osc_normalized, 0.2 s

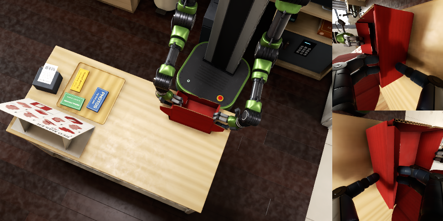R 557 -29 818, -4 62 -78, -20 76 62, 33, tips 0 -25 129, 12 26 131, -12 24 131. L 524 193 826, 21 -83 -52, 0 53 -85, 30, tips 0 24 130, 12 -25 130, -12 -23 130. Base. Camera 1128 228 2548, -28 -16 -95, -52 85 1

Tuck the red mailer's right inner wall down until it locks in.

[0.012, -0.025, 0.055, 0.245, 0.048, 0.021, 0.53, 0.000, 0.000, 0.000, 0.000, -0.007, 0.000, 0.000, 0.000, 0.000, 0.000, 0.000, 0.000, 0.000, 0.000, 0.000, 0.77, 0.000, 0.000, 0.000, 0.000, 0.000, 0.000, 0.000, 0.000, 0.000, 0.000, 0.000, 0.000]
